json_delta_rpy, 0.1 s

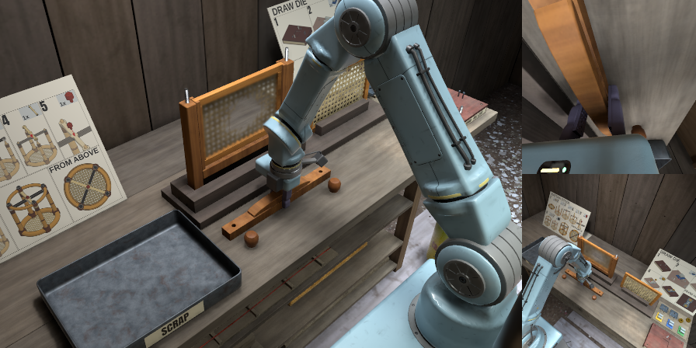R 494 6 17, 0 1 -100, -100 -1 0, 27. Base. Camera -98 618 779, 58 -52 -63, -67 -74 0

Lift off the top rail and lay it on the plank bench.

{"arm": {"position": {"x": 0.0, "y": 0.0, "z": -0.7}, "rotation": {"roll": 0.0, "pitch": 0.0, "yaw": -0.3}, "grip": 0.62}}
